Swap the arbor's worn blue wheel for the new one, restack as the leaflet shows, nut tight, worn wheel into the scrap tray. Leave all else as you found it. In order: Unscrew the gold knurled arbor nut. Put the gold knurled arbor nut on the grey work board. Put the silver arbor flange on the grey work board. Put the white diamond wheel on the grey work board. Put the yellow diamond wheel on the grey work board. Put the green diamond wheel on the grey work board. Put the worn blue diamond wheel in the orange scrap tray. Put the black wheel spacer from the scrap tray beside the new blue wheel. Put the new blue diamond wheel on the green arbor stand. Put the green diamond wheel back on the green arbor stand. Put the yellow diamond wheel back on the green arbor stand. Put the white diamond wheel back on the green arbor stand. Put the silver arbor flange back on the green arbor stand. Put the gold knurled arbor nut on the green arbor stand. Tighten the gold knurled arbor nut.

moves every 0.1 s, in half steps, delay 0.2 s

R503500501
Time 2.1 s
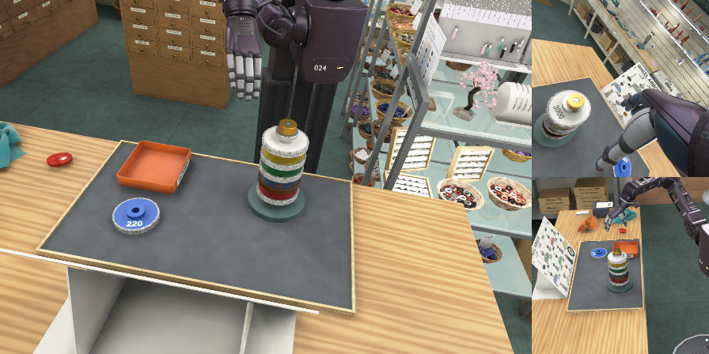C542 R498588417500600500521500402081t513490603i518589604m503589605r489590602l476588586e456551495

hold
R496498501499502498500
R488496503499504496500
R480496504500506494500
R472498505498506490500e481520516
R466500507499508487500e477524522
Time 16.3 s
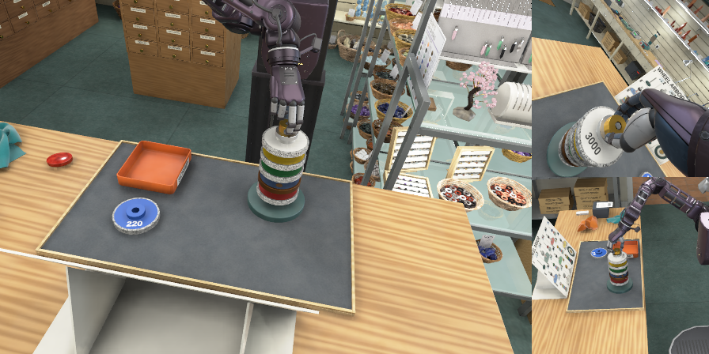C542 R521607413500600499522499402027t514519604i519558605m505559605r492534549l482534545e462553475

R499498501501456501500t499531488i499486496m500484494r499501499l500501499
R500498500501412501500t498525491i499489496m500487495
R497498500500394500500t499521493i499491497m500488496l500501499
R499498499500392500500t499518495i499493498m500490497r500501499
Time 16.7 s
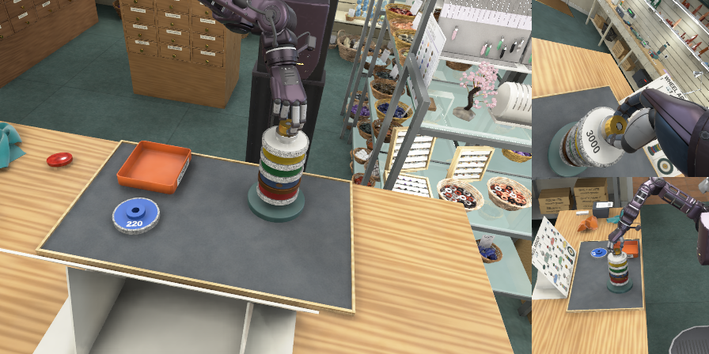C542 R521607413500600500542500409027t511519604i520558605m505560605r492535548l482535544e459555475

R499498499500388500500t499517496
R500498497501388499500t499516496i499494499
R501500499501422499500t499515496m500490497
R501500499501464499500t498513497i499494499m500492498
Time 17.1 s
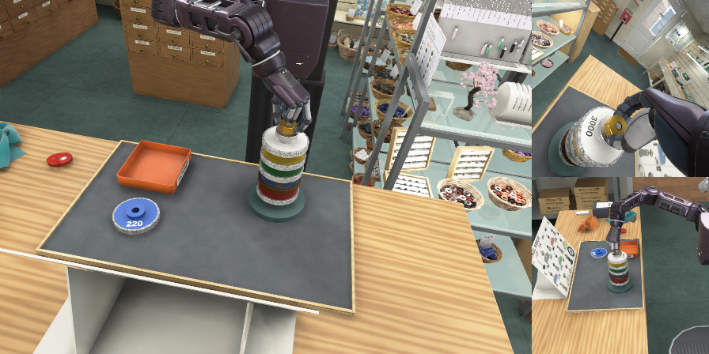C542 R521607413500600499594500466028t512519604i521558605m505560606r491536547l482535543e454572469

Rt498505499i499498499m500497499e510496496
R503500500501502501500t499499500i500501500m500501500
R501500499500538503500t499497500i500503500m500503500e479472519
R501500499501582501500t499496500i500504500m500505500
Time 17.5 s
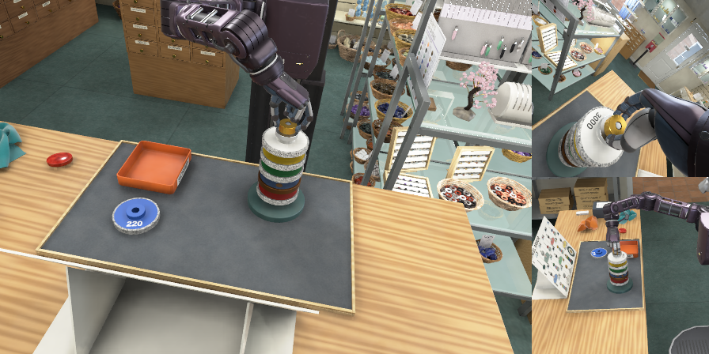C542 R520607413501600500599499490030t513518605i521560605m505561606r491536547l482535543e459577465

R503498503501606501500t499493500i500507500m500507500r500500502l500499502
R504498507500610500500t500502500i499500500m500499499r500498508l501498506e492414542
R505498506499580499500t501507500i499495500m500494499r500498508l501498507e508430530
R506498503499536499500t501507500i499495500m500494500e509466513
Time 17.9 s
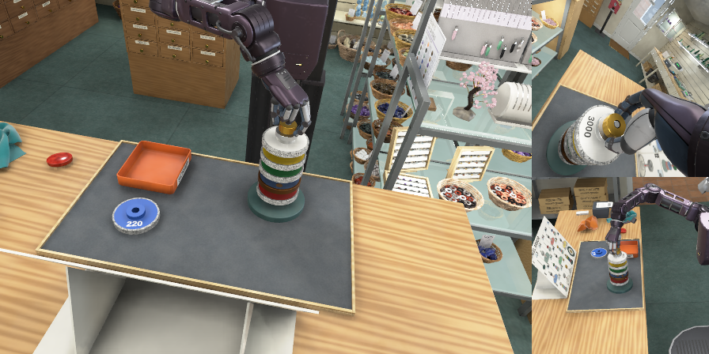C542 R520607412499600500578501438041t512513605i521565605m505566606r492536548l482535544e454569470

R501500499500510500500t501506500i500495500m500495500
R500500500t500501500i500499500m500499500
Rt500507499i499497500m500497499l500500499
R501500501501498501500t500513497i499494499m500495498r500500498l500500498
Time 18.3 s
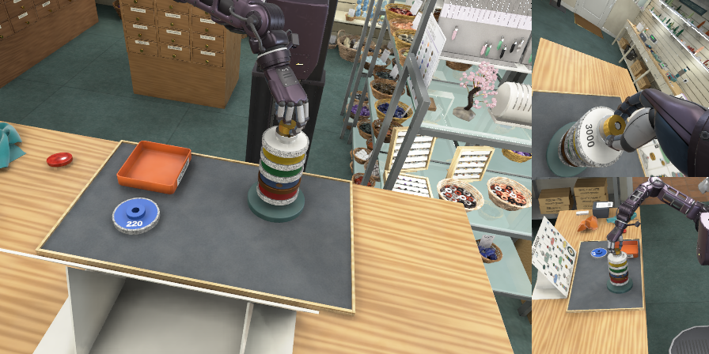C542 R520607412500600500559499420031t513517605i520561606m505561606r492534555l482533550e455560474

R503500500501468501500t501517496i499492498m500493497
R503500500500426500500t501515496r500500497l501500498
R500500500500398500500t501516496i499492498m500492498l501500498
R501500501500388500500t500516496r500500498
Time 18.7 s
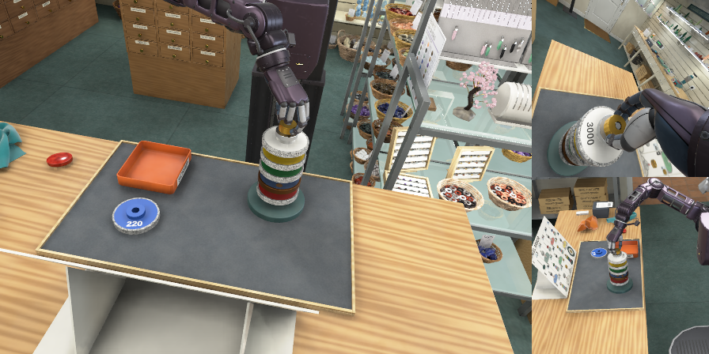C542 R520607413499600500577501436029t513519605i520560605m505561605r492534553l482533548e454566472

R504498502500412497500t498515496i499490498r500500498l500500498
R504500502500456497500t498514496i499491498
Rt499507498i499496499m500496499
R503498503500498503500t500501500i500501500m500501500r500500501l500500501
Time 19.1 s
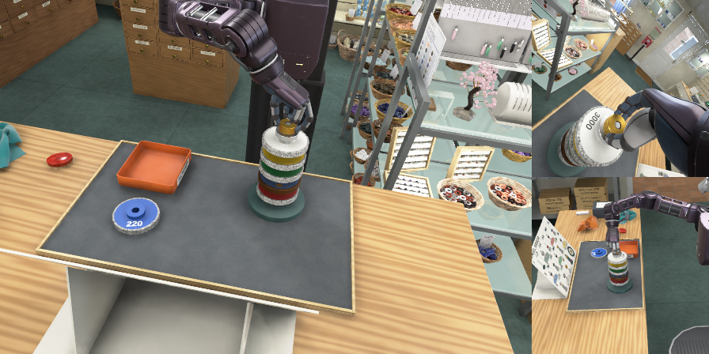C542 R520607412501600500599499488029t514519604i521560605m505560605r492534551l483533546e458576466

R501500501500528503500t501498500i500503500m500503500
R503500500500574503500t501496500i500505500m500505500e462460532
R503498503500604500500t500495500i500506500m500506500r500500501l500500501
R503496506499610499500t499495500i500504500m500503500r500500502l500500501
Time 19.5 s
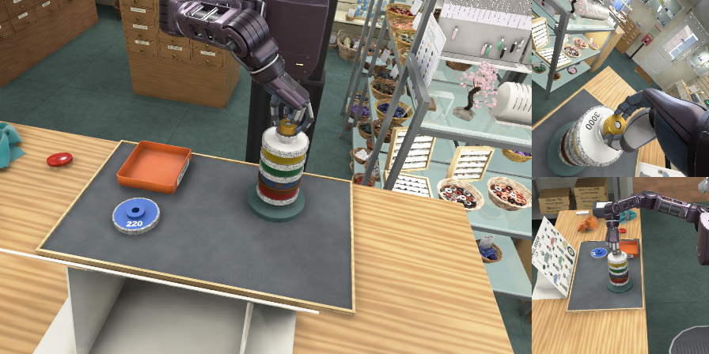C542 R520608412499600500597501476033t514517605i521562605m505562605r492533552l482533547e458576466

R504498504499610499500t498497500l500500501e515408538
R506498500500610500500i499500500r500500502l500500501
R506498500500612500500t499500500l500500501
R504498502500614500500r500500502l500500501
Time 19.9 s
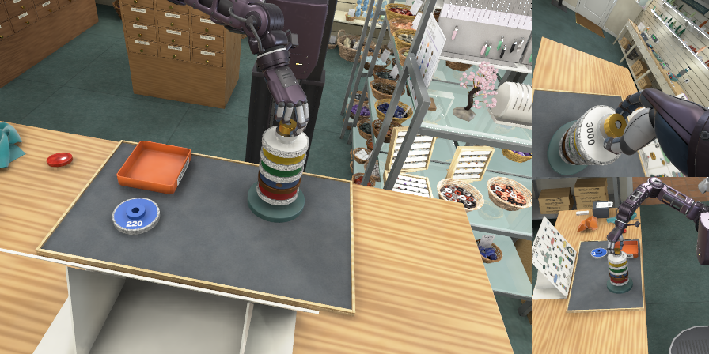C542 R520607413500600501543501410042t513512604i520567605m505566605r492533554l482533548e458556475

R501498501499616501500l500500501
R500498500499616501500l500500501
R503498500499596501500t500505500i500495500m500495500
R504500502500554503500
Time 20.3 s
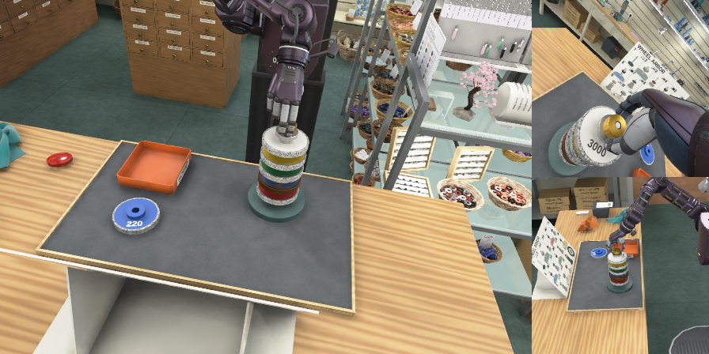C542 R520607413501600500473500404042t513512604i520567605m505566605r492533555l482533549e471547476

R503500503501518501500t500505500i500495500m500495500l501500501
Rt500504500i500495500m500495500
Rt500499500i500495500m500495500
Ri500497500m500494500
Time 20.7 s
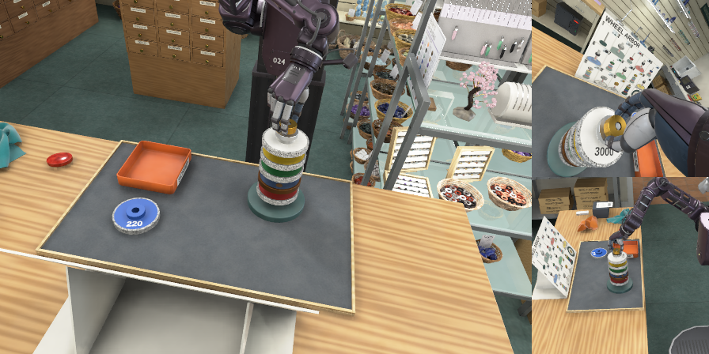C542 R520607412500600500442500419032t513516605i520561605m505561606r492533556l482533550e483546474

R504500502500478500500t500505499m500498499
R503500503500434500500t500513498i500496499m500497498r500500498l500500498e441500510
R504500504500400500500t501518496i499494498m500494497
R501498504500388500500t501514497m500494498r500500497
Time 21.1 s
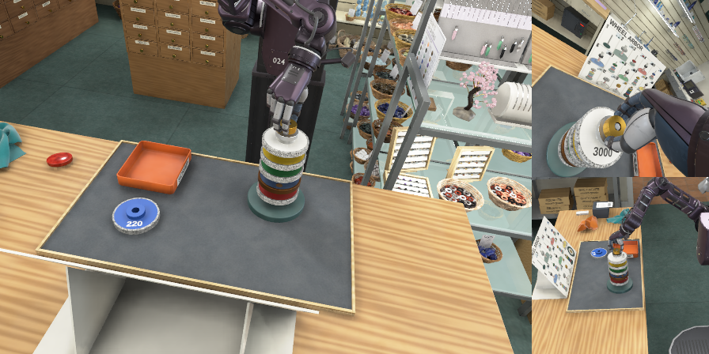C542 R520607412500600500460500408030t513517604i520560606m505559605r492533555l482533550e477546475

R501498501500386500500t501513497i499492498m500493498l501500498e404550501
R501498501499388499500m500492497r500500498
R504498502500390497500t500513497r500500498l500500498
R503498500501390499500r500500498l500500498
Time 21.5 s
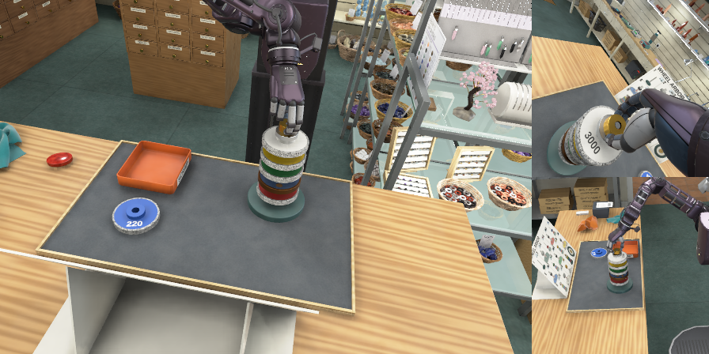C542 R520607412499600500530501404029t514518604i520560605m505559605r492533553l483533548e462552475

R501498501500388500500
R503498503497386500500t499514497m500493498r500500498l500500498
R503498503499398499500
R503498503499438499500
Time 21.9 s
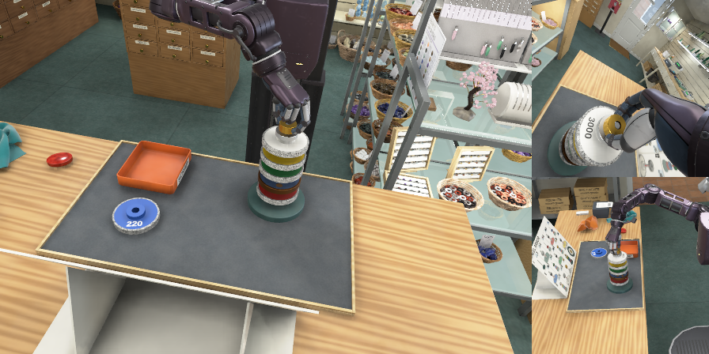C542 R520607412500600500589501455029t514518604i520560605m505559605r492533551l482533545e454569470

R503498503500478500500t499509498i499495499m500495499
Rt500502500i500499500m500499500e506492500
R501498501500514503500t500498500i500502500m500501500r500500501l500500501
R501498501500556503500t501496500i500504500m500503500e469466525
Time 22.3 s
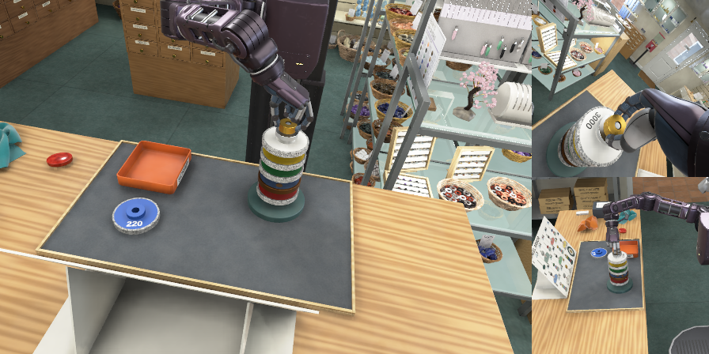C542 R520607412501600500600499490030t513518604i520561605m505560605r492533549l482533544e460577465

R501500501500594500500t500495500i500505500m500506500
R501500504499608499500r500500503l500500501
R504498504499610499500t499498500l500500501e505410541
R506498503500610500500r500500503l500500501
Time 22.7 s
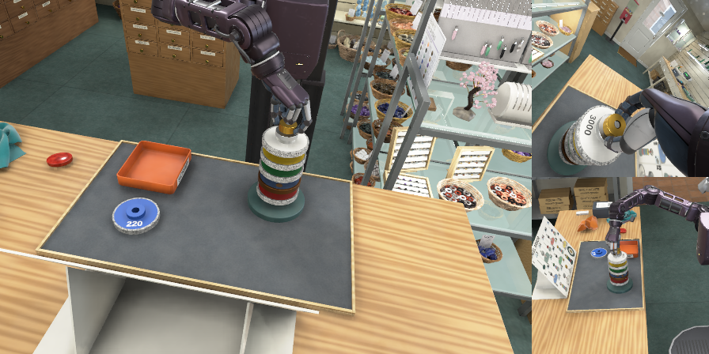C542 R520607412500600500579501439040t513513605i520565605m505565606r492533551l482533545e454567471

R506498503500610500500r500501503l500500501
R504498502499614501500l500500501e584424516
R503498500499616501500m501500500l500500501e607432511
R501498499499616501500l500500501
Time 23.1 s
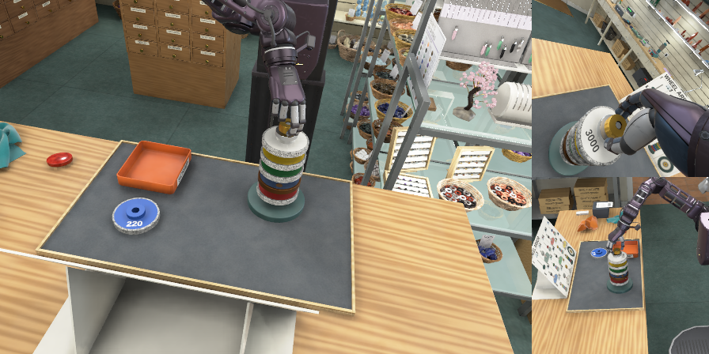C542 R520607413500600501522501403041t513512604i520566605m505566606r492533554l482533547e460553476

R503498500499608501500t500505500i500495500m500494500l501500503e609480496
R501500501500572503500
R503500503501528501500t500505500i500495500m500494500
Rt500501500i500495500m500494500l500500501
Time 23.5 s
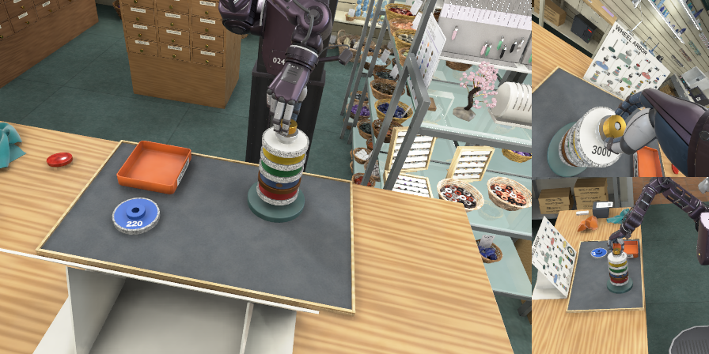C542 R520607412501600499447500415037t513514604i520564605m505563606r492534555l482533549e482543477

Rt500499500i500495500m500499500
Rt500501500i500499500m500498499
Rt500508499i499498499m500497498l500500499
Rt501514498i499496499m500494498r500500497l500500498
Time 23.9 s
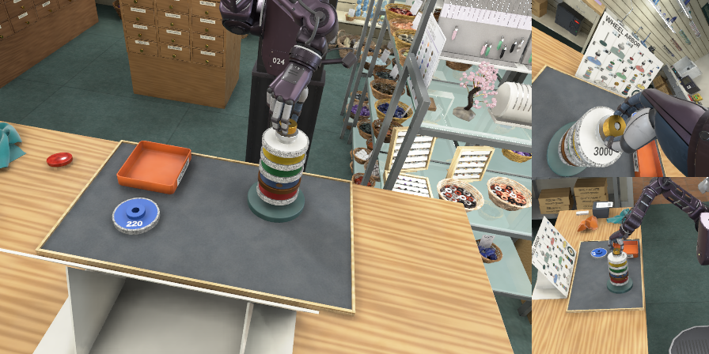C542 R520607412500600500443500418032t513515605i520559606m505560606r492534555l482533550e486543477

Rt501512498
Ri500494499m500493498l501500498
Rt501511498r499500498l501500498
Rr499500498
Rt501512497r500500498l500500498
Ri499494498r500500498l500500498
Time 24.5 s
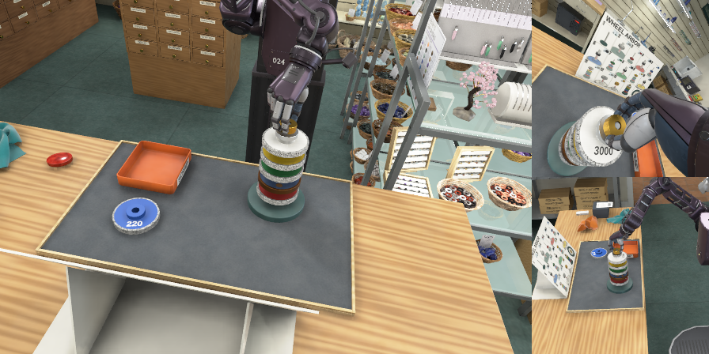C542 R520607413500600500443500418029t513517605i520559605m505559605r492534552l483533547e486543477

Rr500500498
R503500503500476500500t501513498i499493499m500493498r500500498l500500498
R503500503500432500500t501513497r500501498l500501498e417520494
R503498503500398500500i499493499e377544489
R501498501499384499500t501513497i499491498m500491497
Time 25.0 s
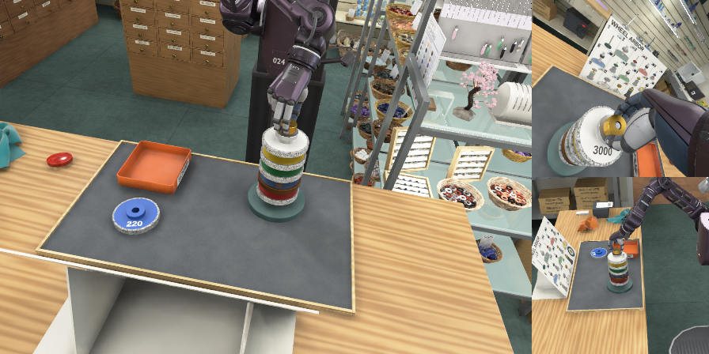C542 R520607413500600500453500412029t513518604i520560605m505559605r492534549l482533544e484543477

R503500503499386499500t501514497r500501499l500501499
R504498504500388500500
R503498503500390500500
R503498503500390500500
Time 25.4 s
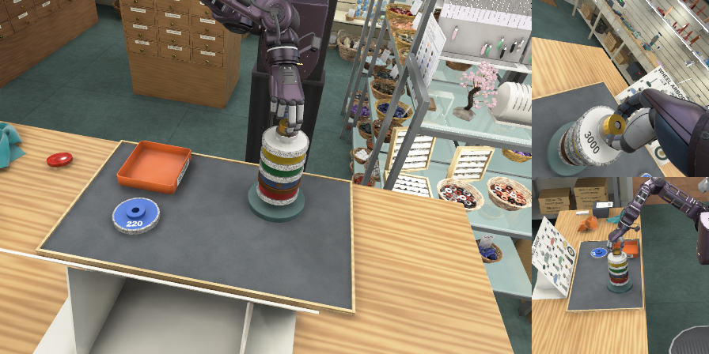C542 R520607412499600500541501409029t513518604i520560605m505559605r492535547l482535543e457557474

R503498503501388499500
R503500503501386499500e527562462
R501500504499402499500
R503498506499444499500
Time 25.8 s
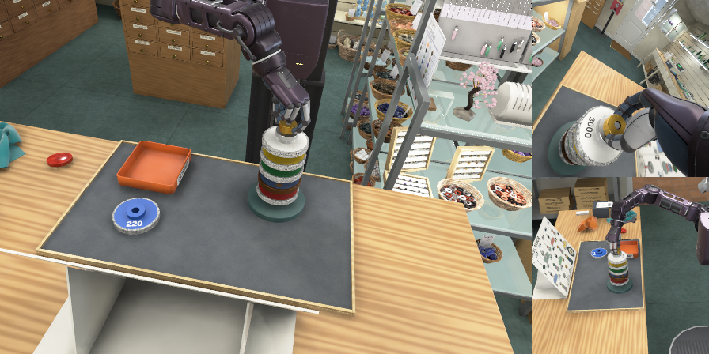C542 R520607412500600501594501466029t514518604i520560605m505559605r492535547l482535543e456573468

R501498504500480500500t500509499i499495499m500495499
R501498504499496501500t500502500i500499500m500499500
R501500504499516501500t500498500i500502500m500502500
R503500503500560503500t501496500i500504500m500504500e467468527
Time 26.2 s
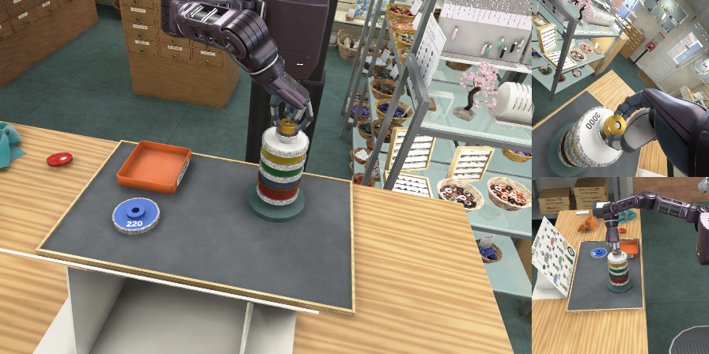C542 R520607412501600501600499490029t513518605i520560605m505559606r492535547l482535543e459576465

R501500501500598503500t501494500i500507500m500507500r500500501l500500501
R501498504499610501500t500496500r500498503l501498502
R503498503499610499500t499498500i500503500r500499505l500499503e508410541
R504498502499610499500r500499503l501498504
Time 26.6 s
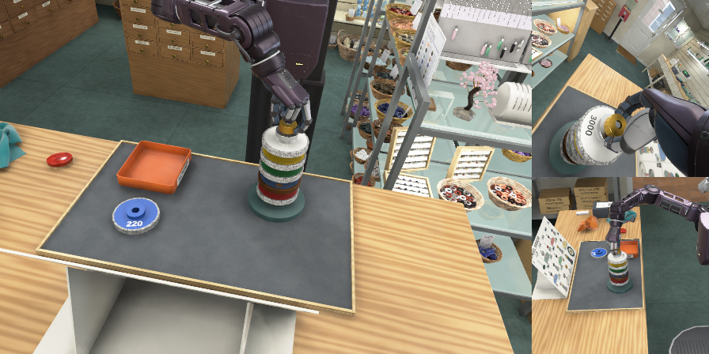C542 R520607413499600501584501446040t514513605i520565606m505565606r492535547l482535543e455570469

R504498502497610500500m500500499r500500502l500499505
R504498502499614501500r500501503
R503498500499616501500e588458496
R501498499499616501500r499500503
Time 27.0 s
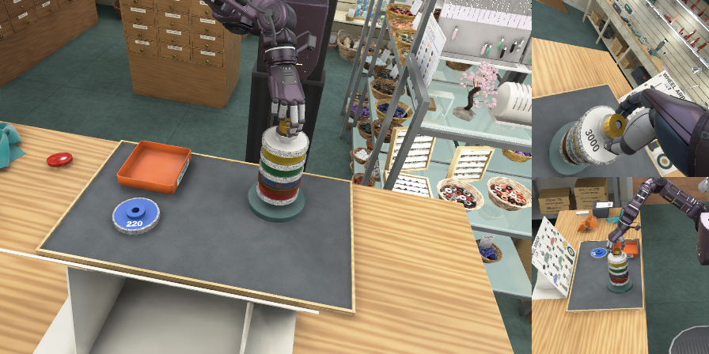C542 R520607413500600501510501401043t513512605i520567606m505567605r492534552l482532549e465549477

R503500500499606501500t500505500i500495500m500495500e601482490
R504500502500566503500
Rt500505500i500494500r500500501
R501500504500504500500t500505500i500494500m500495501
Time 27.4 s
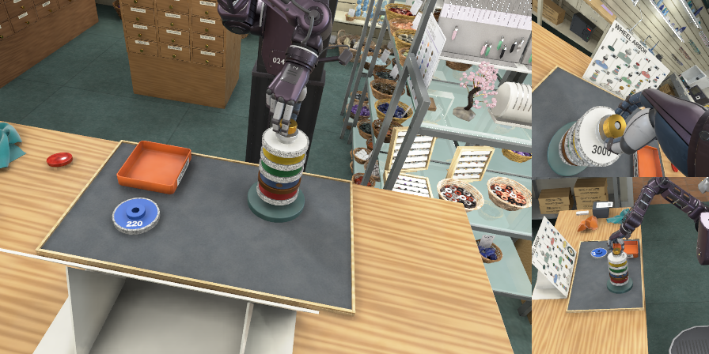C542 R520607412501600500446500416038t513514605i520565606m505565605r491534555l482532550e480545475

Rt500505500i500494500
Rt500499500i499499500m500498500
R501498501501490501500t500506499i499496499m500498499
R501500501501450501500t500512497i499493498m500496498r500500497l501501498
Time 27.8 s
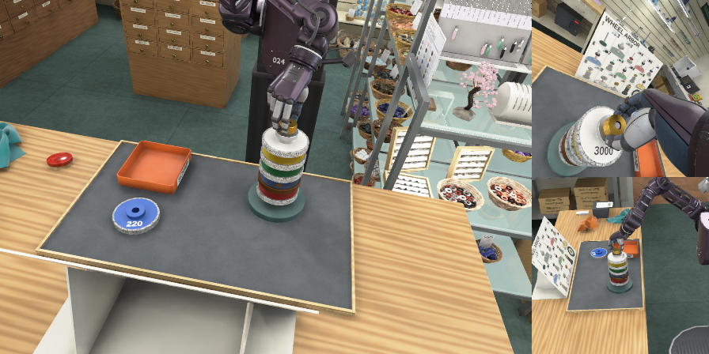C542 R520607413501600500442500418031t513517605i521560606m505561606r491534555l482532550e483545475

R503500503500408500500t501517496i499491498m500494498e404524504
R500498503499388499500t500515496
R500498503499384499500t500515497i499490498m500492498r500500498l500500498
R500498503500386500500r500500498
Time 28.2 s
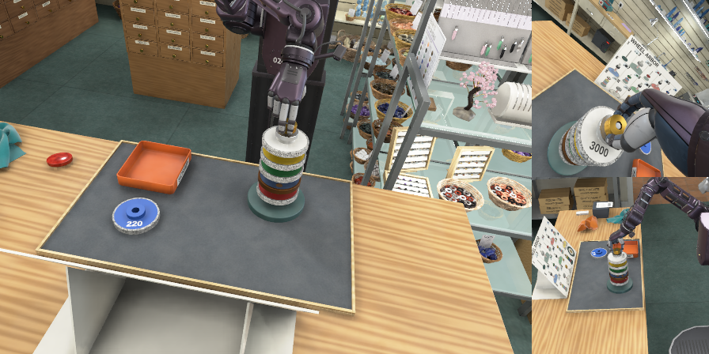C542 R521607413500600501493500400029t514519604i520559606m505560605r491534553l482533548e468549475

R501498501500388500500r500500498l500500498
R501498501499388499500
R501498501500390497500t500515496m499492497r500500498l500501498
R501500501501388499500e515568463
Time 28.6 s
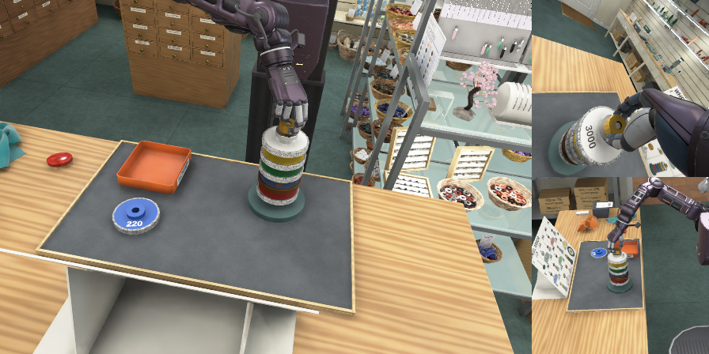C542 R520607413499600500567501426028t513519605i521559606m506560606r492534551l482533546e454564473

R501498501500390500500
R503498503500424497500r500501498l500501498
R503498503500468497500t499512497i499492498m500494498l500500499
R501498501500492500500t500505499i499497499m500498499r500500499
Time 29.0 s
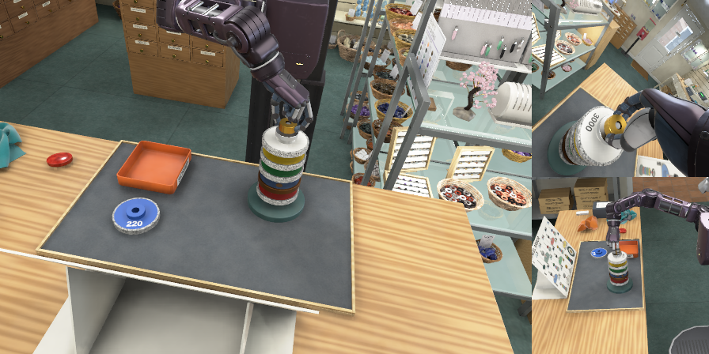C542 R520607413500600500599500487028t514519605i521559606m505560605r492534549l482534544e459576466

R501498501501504501500t500499500i500501500m500501500r500499501l500500501
R503498500501542501500t500497500i500503500m500503500l500500501e478472520
R501498501499584501500t500495500i500505500m500505500
R501498504500606500500t500494500i500508500m500506500r500500503l501499502
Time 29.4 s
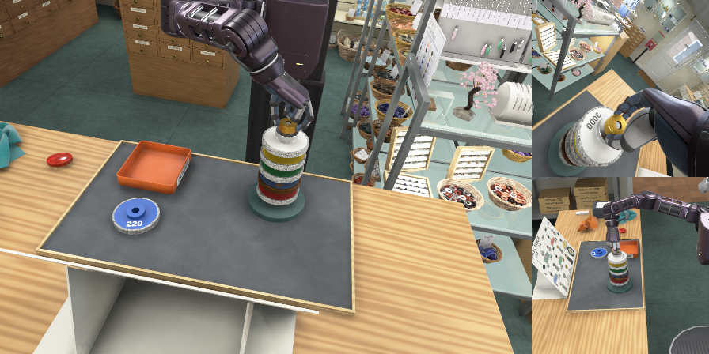C542 R520607412500600500598500479032t514517605i521561606m505562605r492534549l481534544e458574466

R504498504499610499500t499496500i499506499m500503500r500500503l501499503
R506500503500612500500i499502500r500499503l500499502e528406537
R507498502500610500500r500500502l500500501
R504498502500612500500i500498500r500500502l500500501
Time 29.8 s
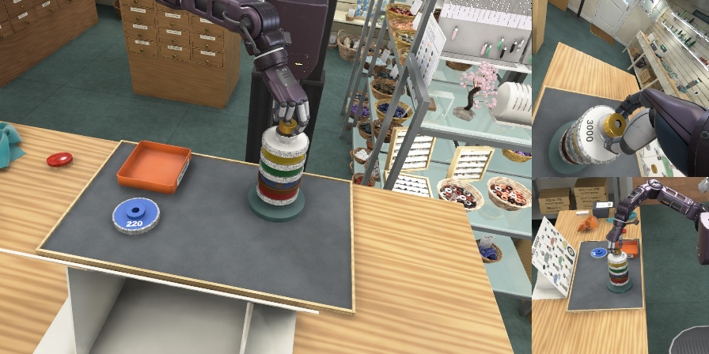C542 R520607413500600500563501422043t513512605i520568605m505567605r492534551l482533546e454563473

R503498500499614501500r500500502
R501498501499616501500l500500501e594468491
R503498500499616501500t500503500i500498500m501498500r500500502l500499503e605480488
R504500502499584501500t500505500i500495500m501495500
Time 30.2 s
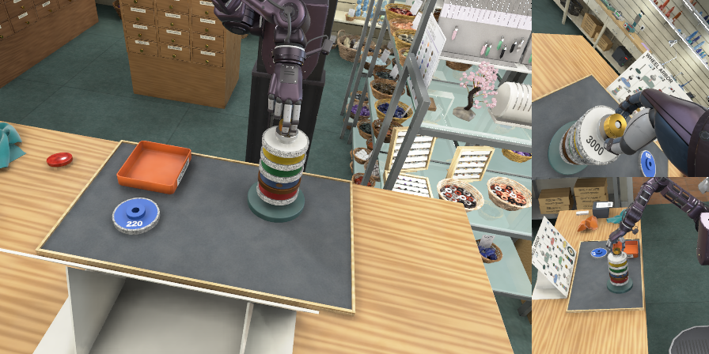C542 R520607413500600500477501403042t513512605i520566605m505567605r492533554l482533547e473546476

R504500502500540503500t500505500i500495500m500495500
Rt500505500i500495500m500495500
R500500503t500504500i500495500m500495500
Rt500499500i500499500m500495500
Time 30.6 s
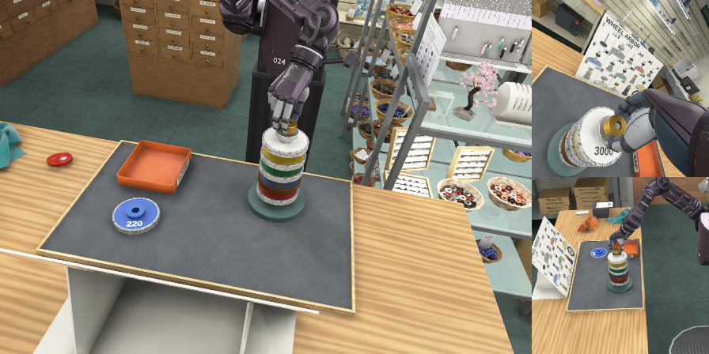C542 R520607412500600500442500418033t513516605i520562605m505562605r492533555l482532550e483545475

R503498503500498500500t500503499i499498499m500499499
R503500503500466500500t500510498i499496499m500496498r500501498l501501499
R503500503501422499500t501516497i499493499m500494498r500500497l501501498
R501498504501394499500i499493499m500493498e389534503
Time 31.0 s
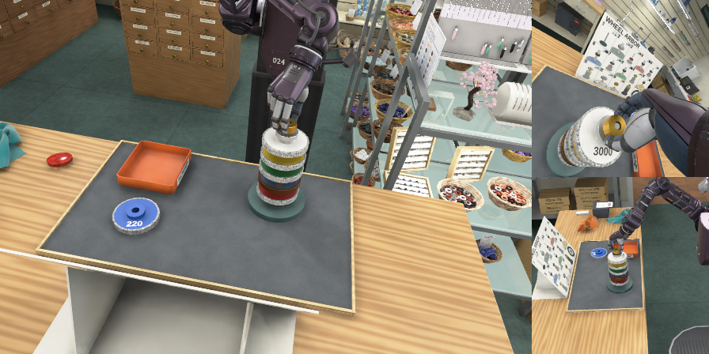C542 R521607412500600500450500414030t513517604i520560605m505560605r492534555l482533550e481545475

R500498503499386499500t500514497i499492499m500492498r500500498l501500498
R501498501499384499500i499491498m499491497r500500498l500500498
R501498501499386499500r500500498
R501498501500388500500t498513497r500500498l500500498e447576483
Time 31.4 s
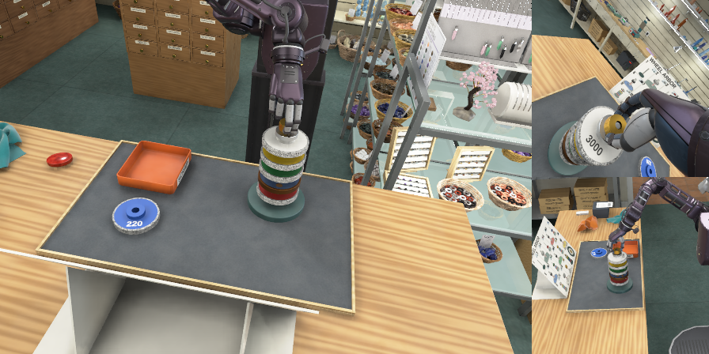C542 R520607413500600501515501401028t514519604i520560606m506560605r492534552l483533548e465551475

R501498501500390500500
R501498501499388499500r500500498l500501498
R500498500500386497500e530562459
R501498501500408497500
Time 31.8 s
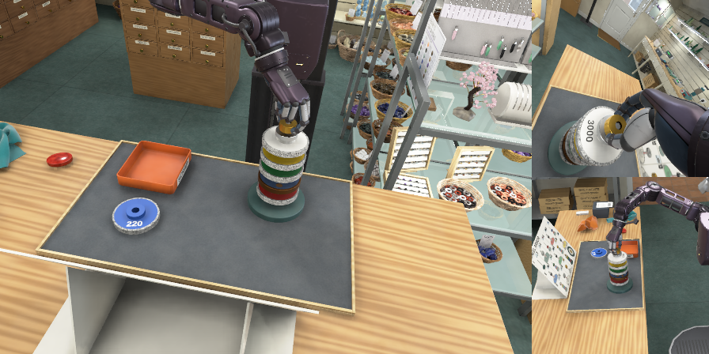C542 R520607413499600500587501450028t514519605i520560605m504560605r492533550l482533545e454571470

R503498503500452497500r500501498l500501498
hold
hold
Rt497514496m501492498r499501499
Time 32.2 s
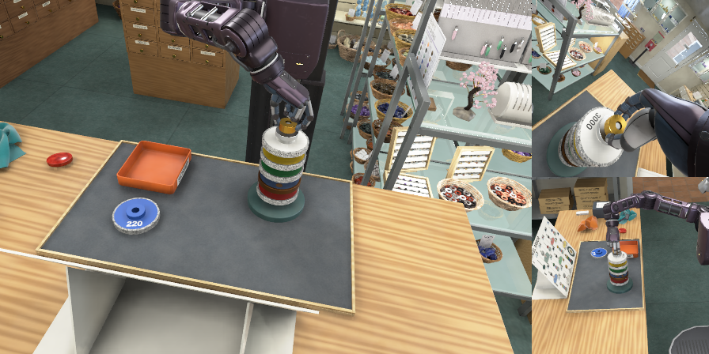C542 R520607413501600500600499490028t514519605i520559605m504560605r492534548l482535544e459576465

Rt499507498i500496499m500496499r500501500
Rt501500500i500501500m500499500r500500501
R503498500500524503500t501498500i500502500m499502500
R503498500500568503500t501496500i500504500m500504500r500499500e465464529
